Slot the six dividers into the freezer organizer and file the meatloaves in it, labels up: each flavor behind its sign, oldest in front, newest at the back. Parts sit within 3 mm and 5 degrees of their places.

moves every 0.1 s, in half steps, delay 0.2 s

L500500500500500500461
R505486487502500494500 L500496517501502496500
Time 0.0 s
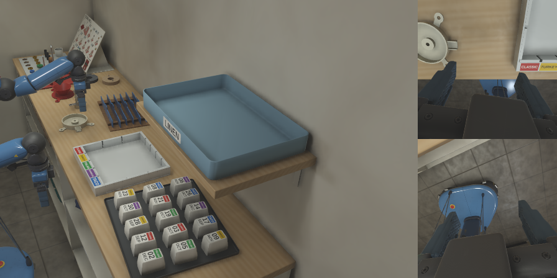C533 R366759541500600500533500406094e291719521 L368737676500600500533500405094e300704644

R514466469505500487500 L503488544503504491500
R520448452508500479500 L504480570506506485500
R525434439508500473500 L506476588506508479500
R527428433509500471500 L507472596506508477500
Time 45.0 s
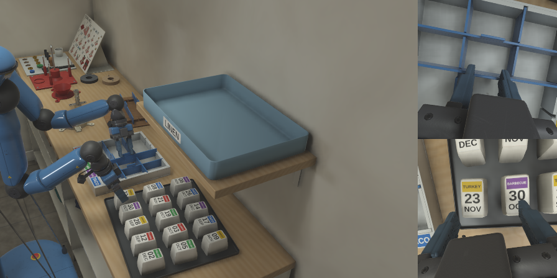C533 R433761554534592520550500413094e344748543 L426769626521590462413499450039e336737641

L497534501500500500516
L497526501
hold
hold
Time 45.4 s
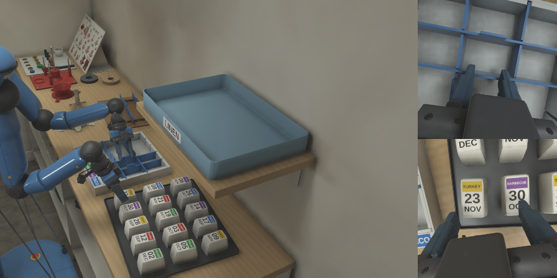C533 R433761554534592520550500413094e344748543 L426773626522590462413499450040e335737641

L500494500
L500468500
L500444507500498500500
L495448539500486500500
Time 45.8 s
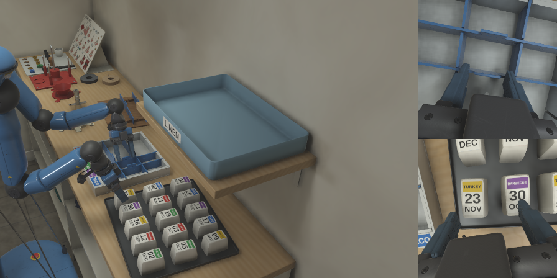C533 R433761554534592520550500413094e344748543 L425773626521590462413499450055e335737641

L489464575500474500500
L484482598500468500500
L485496606500466500500
L485502606500464500500
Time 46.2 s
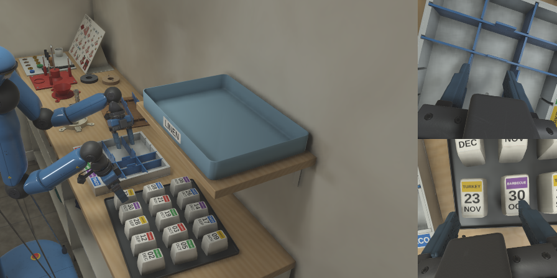C533 R433762554534592520550500413094e344748543 L424763638527590465421500439055e335737643

L485502606500464500500
L485502606502466501500
L484502607502464501500
L484500607500464500500
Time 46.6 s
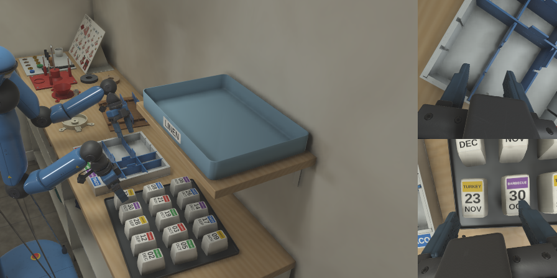C533 R433761554534592520550500413094e344748543 L421763662535590474441499420055e331739650

L484500607500464500500
L484502607502464501500
L482502606502464501500
L483502604501466498500
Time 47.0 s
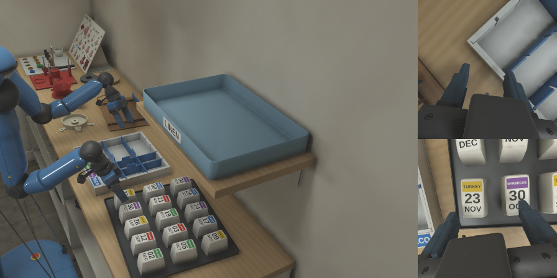C533 R432761554534592520550500413094e344748543 L417763686541590484465499406055e329738656

L484500607501466498500
L483500609502464501500
L482502606502464501500
L482502606500464500500
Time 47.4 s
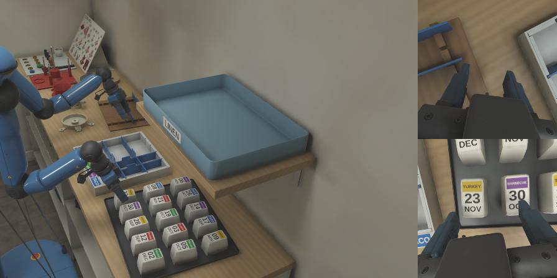C533 R433761554534592520550500413094e344748543 L414764706543590494488500401055e328736664

L481500608500464500500
L481500608502464501500
L481500603502464501500
L482500590501470498500
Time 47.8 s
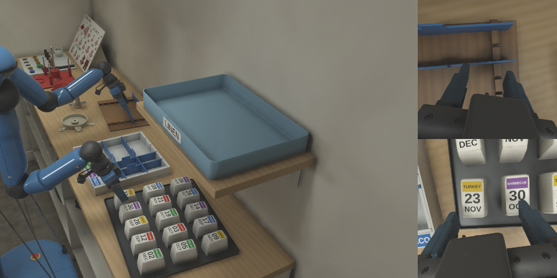C533 R433761554534592520550500413094e344748543 L410764731543590506515499401055e329732673

L487500572501476498500
L492500540502486501500
hold
hold
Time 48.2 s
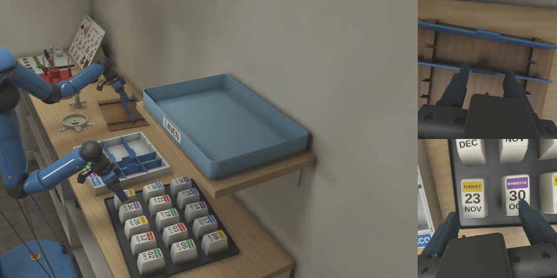C533 R433761554534592520550500413094e344748543 L406765751541590516538499407055e331726682

hold
hold
hold
L500516500
